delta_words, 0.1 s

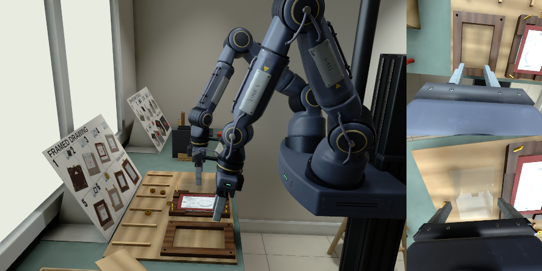R -5 497 1100, 0 100 0, -4 0 -100, 110. L 46 446 756, -20 98 -2, 3 3 100, 46. Base. Camera 549, 1 30 96, 100 -2 0

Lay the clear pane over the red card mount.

R down 2 near 1 L right 0 B500500500
